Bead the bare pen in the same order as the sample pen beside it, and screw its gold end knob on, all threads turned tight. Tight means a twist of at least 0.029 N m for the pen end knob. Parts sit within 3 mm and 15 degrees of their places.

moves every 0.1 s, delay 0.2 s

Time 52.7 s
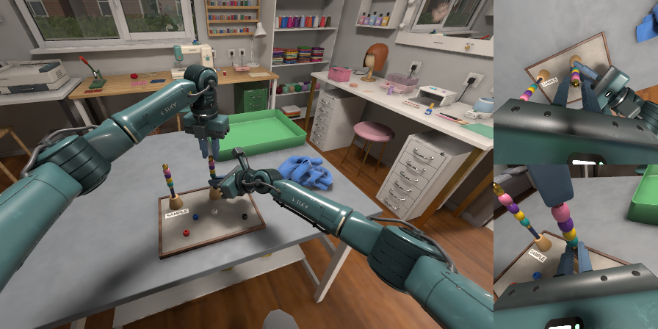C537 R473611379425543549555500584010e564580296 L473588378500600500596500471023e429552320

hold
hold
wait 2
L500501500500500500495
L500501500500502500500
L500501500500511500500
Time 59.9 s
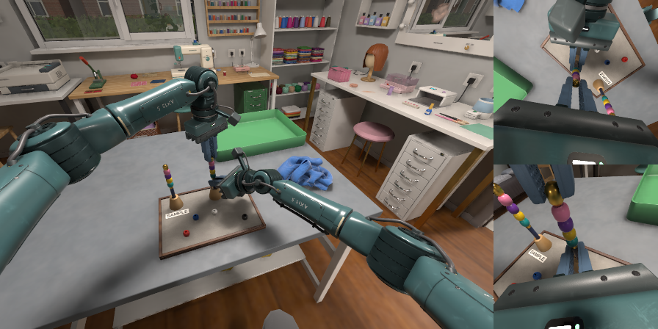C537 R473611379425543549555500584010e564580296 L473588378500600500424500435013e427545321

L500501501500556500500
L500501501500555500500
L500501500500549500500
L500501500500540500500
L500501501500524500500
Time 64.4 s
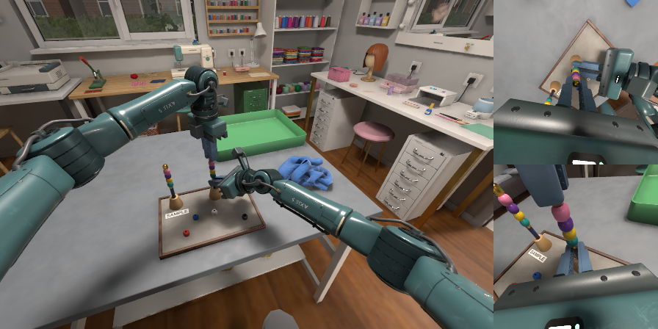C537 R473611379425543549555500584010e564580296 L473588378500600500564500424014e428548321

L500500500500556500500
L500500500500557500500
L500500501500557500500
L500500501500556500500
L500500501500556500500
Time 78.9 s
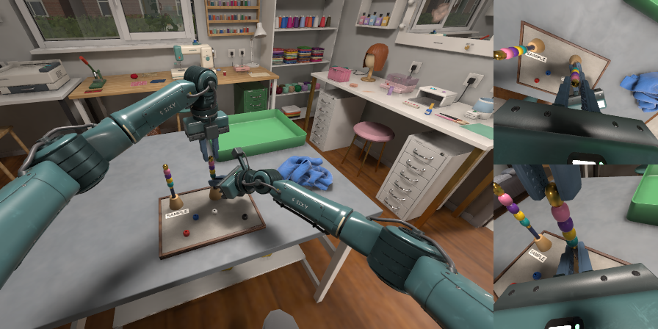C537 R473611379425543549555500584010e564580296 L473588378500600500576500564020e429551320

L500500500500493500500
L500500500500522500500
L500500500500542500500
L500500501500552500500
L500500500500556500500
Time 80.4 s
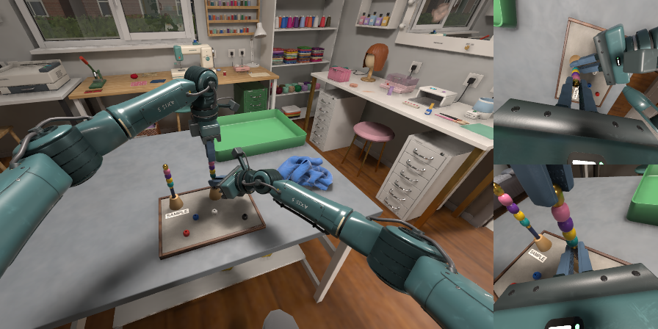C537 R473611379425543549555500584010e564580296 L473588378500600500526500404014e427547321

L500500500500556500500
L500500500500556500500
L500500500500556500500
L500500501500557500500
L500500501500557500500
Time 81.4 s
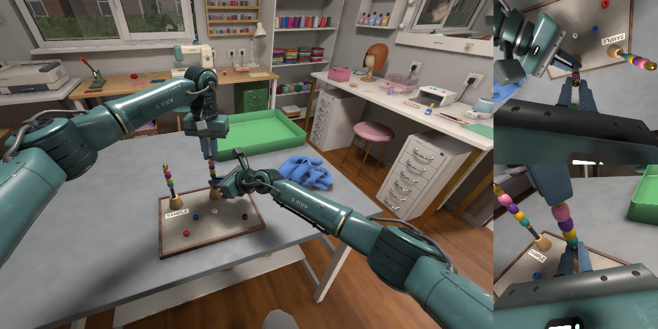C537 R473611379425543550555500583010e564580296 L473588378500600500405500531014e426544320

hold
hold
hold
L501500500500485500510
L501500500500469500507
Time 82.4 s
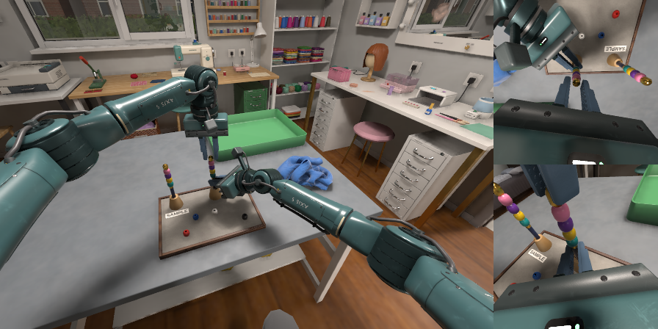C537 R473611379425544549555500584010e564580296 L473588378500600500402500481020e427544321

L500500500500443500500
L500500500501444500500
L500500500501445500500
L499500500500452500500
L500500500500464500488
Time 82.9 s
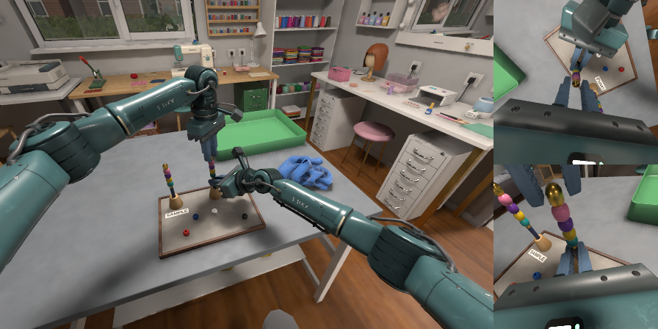C537 R473611379425544549555500584010e564580296 L473588378500600501476500403020e427546321

L500500500500492500500
L500500500500522500500
L500500500500542500500
L500500500500552500500
L500500500500556500500
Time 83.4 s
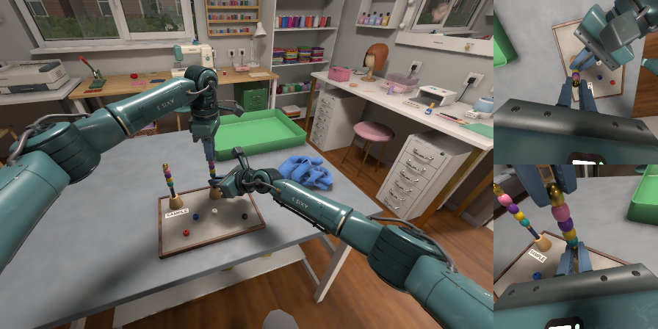C537 R473611379425544550555500583010e564580296 L473588378500600500482500402014e427546321

L500500501500557500500
L500500500500557500500
L500500500500557500500
L500500500500557501500
L501500500500556501500
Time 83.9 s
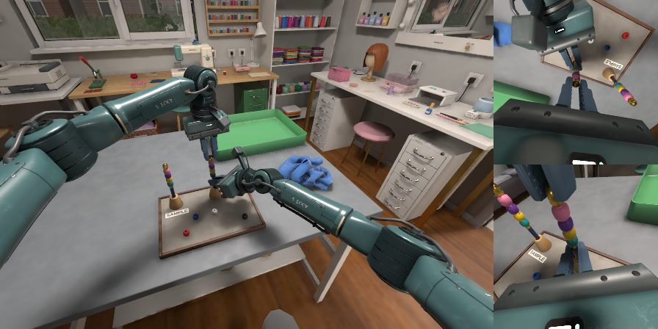C537 R473611379425543550555500583010e564580296 L473588378500600500404500474014e426544320

L501500500499549500500
L501500500499538500500
L501500500500522500500
hold
hold
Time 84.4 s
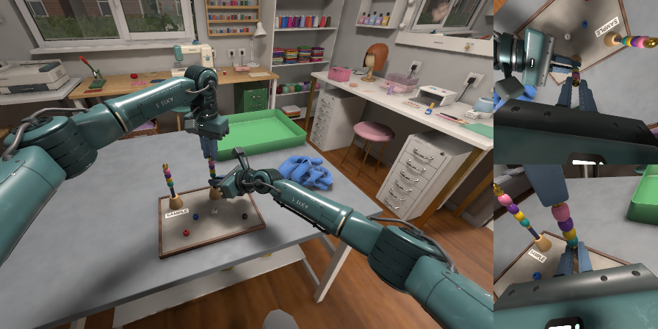C537 R473611379425543550555500583010e564580296 L473588378500600500411500546014e427543321

hold
L500500500500487500510
L500500500500472500506
R500500500500500499500 L500500500500458500500
L500500500500449500500
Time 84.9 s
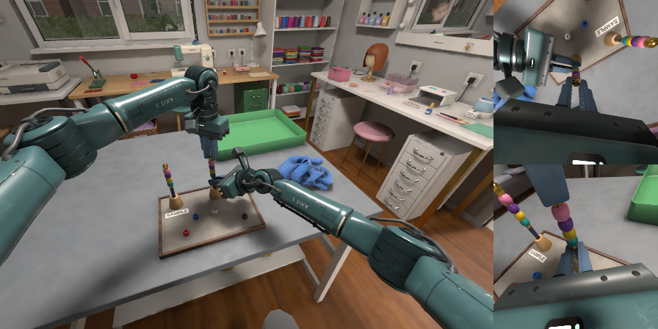C537 R473611379425543549555500584010e564580296 L473588378500600500405500531020e427543321

L500500500500444500500e500505499
L500500500501443500500
L499500500501443500500
L500500500500443499500
L500501500500444499500
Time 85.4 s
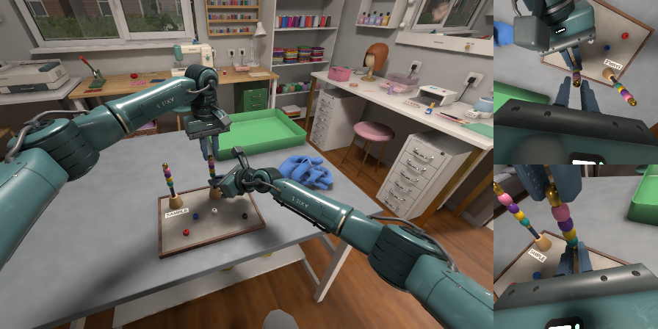C537 R473610379425544549555500584010e564580296 L473587378499600500417500445020e427544321

L500500500500444500500
L500499500500444500500
L500500500500443500500
L500500500500443500500
L500500500500445500500
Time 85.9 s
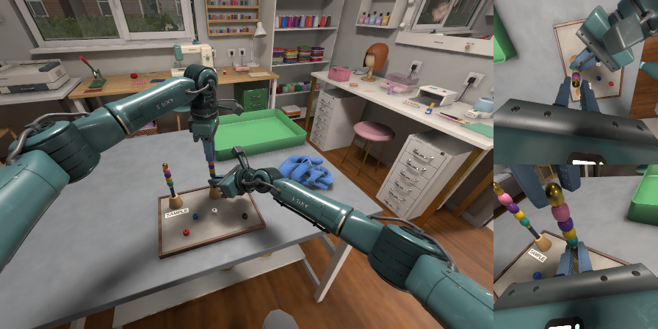C537 R473610379425544549555500584010e564580296 L473587378500600500505500400020e427545321

L500500500500453500500e501506499
L500500500500466500489
L500501500500494500500
L500501500500521501500
L500500500500541500500
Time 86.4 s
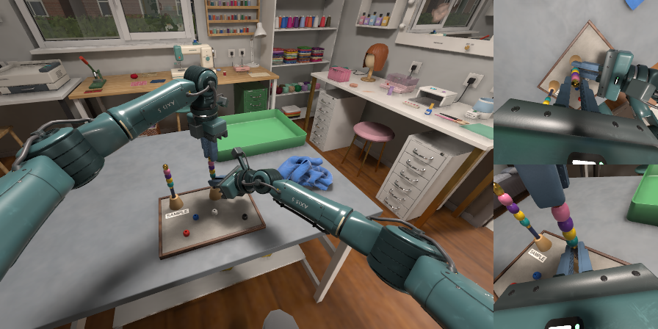C537 R473611379425544549555500584010e564580296 L473588378500600500575500434014e427548320

L500500500500551500500
L500500500500556500494
L500500500500557500500
L500500500500557500500
L500500500500557500500
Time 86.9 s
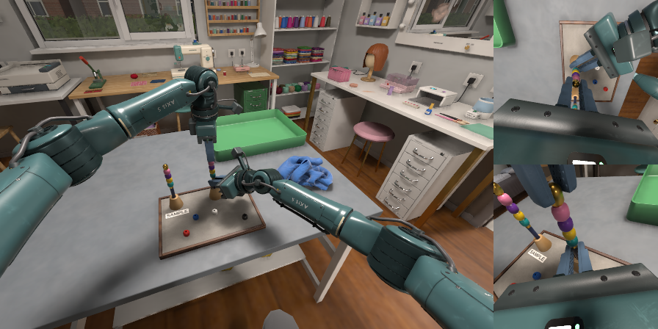C537 R473611379425544550555500584010e564580296 L473588378500600500502500400014e427547321

L500500500500557500500
L500500500500557500500
L500500501500557500500
R500500500 L501500501500557500500
L501500500500557500504
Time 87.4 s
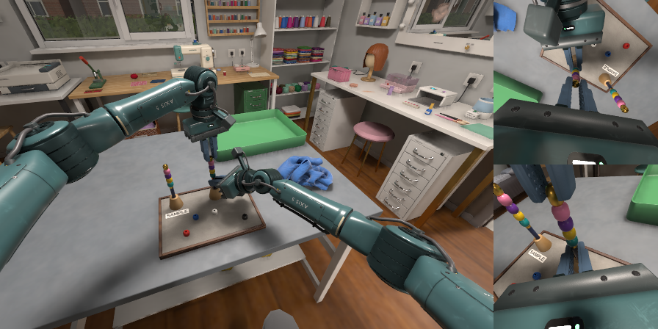C537 R473611379425544550555500583010e564580296 L473588378500600500410500457014e426545320

L501500500500555500500
L501500500500547500500
L501500500500537500500
R500500500 L501500500500522500500
hold
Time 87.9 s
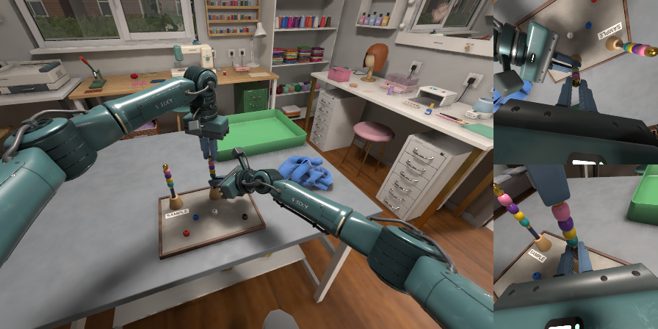C537 R473611379425543550555500583010e564580296 L473588378500600500408500538014e426544320

hold
hold
L501500499500500500511
hold
hold
hold
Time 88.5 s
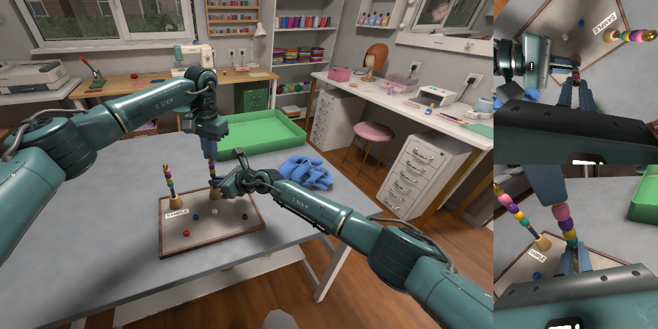C537 R473611379425543549555500584010e564580296 L473588378500600500413500549017e426544320

hold
hold
L499500500500492500500
L498500500500484500497
L498501500500480500500
L498501500500480500500
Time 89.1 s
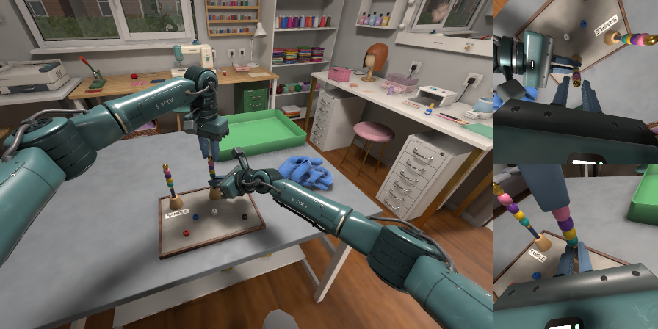C537 R473611379425544549555500584010e564580296 L473588378500600500408500539021e426544320

L498500500500481500500
L499500500500482500500
L500500500500489500500
L500500500500496500500
hold
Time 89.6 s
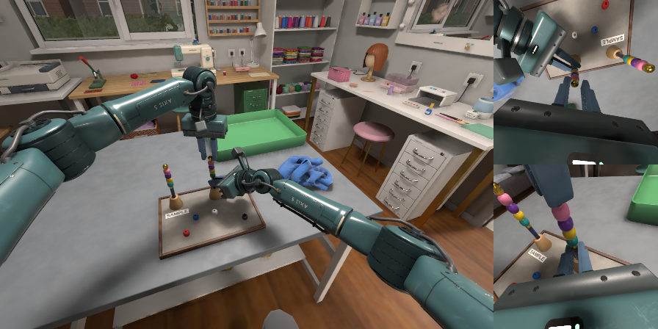C537 R473611379425544549555500584010e564580296 L472588378500600500400500508021e426544320

L500500500500500500486
hold
hold
hold
hold
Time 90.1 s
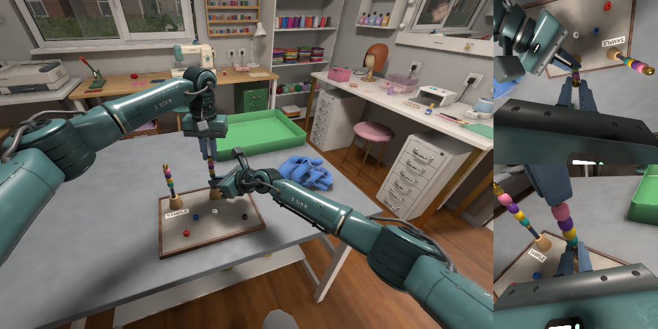C537 R473611379425544549555500584010e564580296 L472588378500600500400500508014e426544320

hold
L500500500500508500500
L500500500500516500500
L500500500500520500500
L500500500500520500500
L500500500500520500500
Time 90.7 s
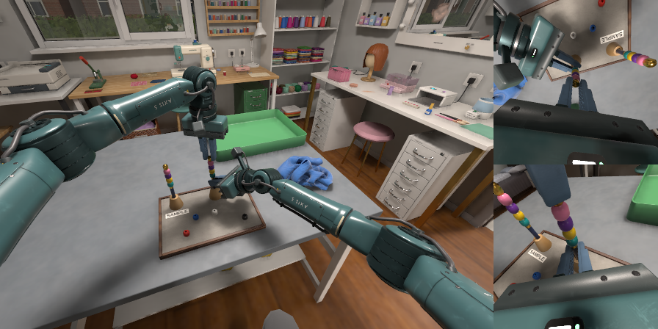C537 R473611379425544549555500584010e564580296 L472588378500600500403500523013e426544320

L500500500500518501500
L500500500500512501500
hold
hold
R501500500500500500524 L500500500500500500517
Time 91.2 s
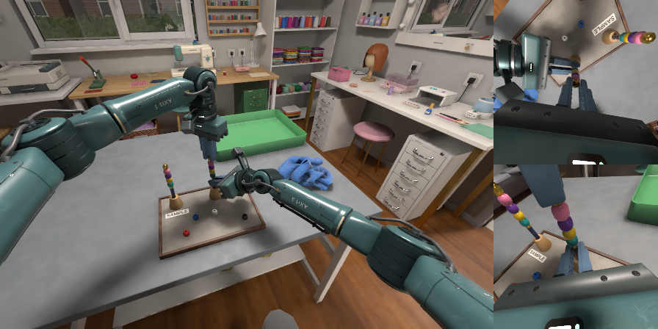C537 R473611379425544550555500584010e564580296 L472588378500600500413500549013e426544320

hold
hold
hold
hold
hold
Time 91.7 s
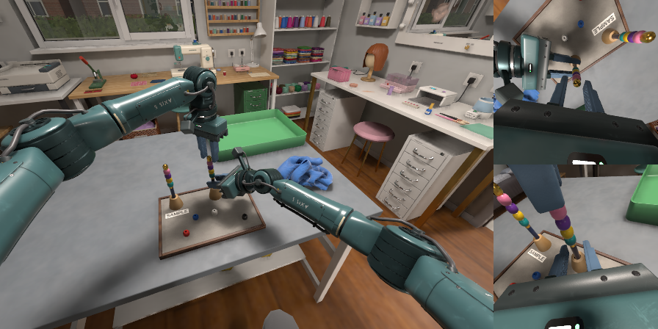C537 R473611379425544550555500583033e564580296 L472588378500600500413500549030e426544320

R500500499 L500498500
R505500496 L499489499
R511500493 L499480496501498499500
R519497488 L498483488506494498500
R524493484 L496491480510490496500
R526487482 L494495475512487495500e460511484
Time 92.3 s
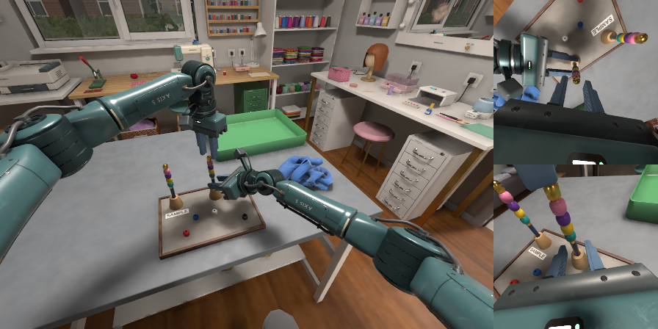C537 R477611377425544550555500583034e570581294 L472583376501600502412500547030e422542319

R525482483 L495495473512487494500e463509483
R524479485 L495496473512487494500e466506482
R521481486 L495496475511487495500
R516485490 L496497480509490496500
R510491493 L497498486506493497500
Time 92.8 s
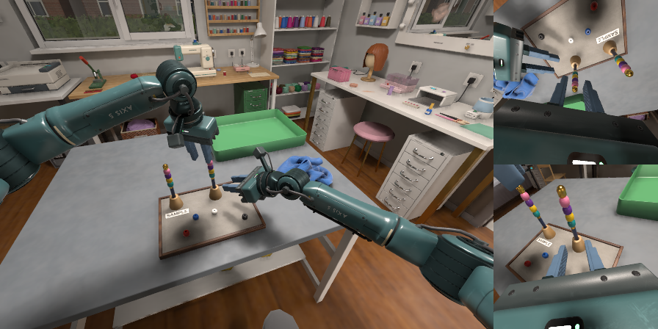C537 R489604369425544550555500583034e585579291 L469580365506597523404499528030e405545312

R505495497 L498499493503496498500
hold
hold
hold
hold
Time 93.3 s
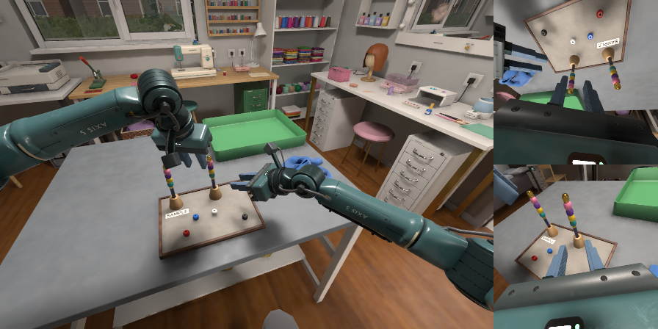C537 R494599366425544550555499584034e591578288 L468579358507594534401502516030e399546308

hold
hold
hold
hold
hold
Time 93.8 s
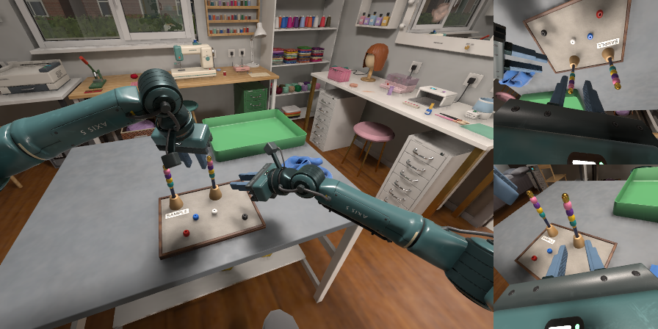C537 R494599366425544550555500584034e591578288 L468579358507594534401502517030e399546308

hold
hold
hold
hold
hold
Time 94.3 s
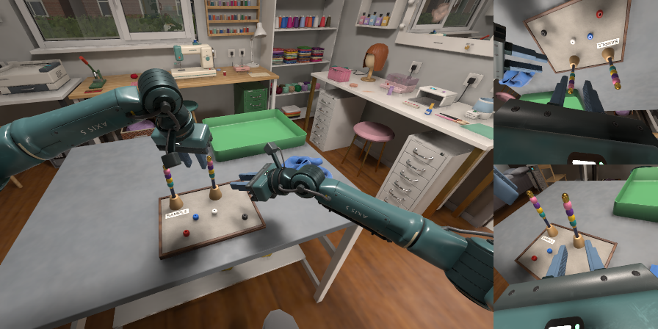C537 R494599366425544550555500584034e591578288 L468579358507594534401502517030e399546308

done
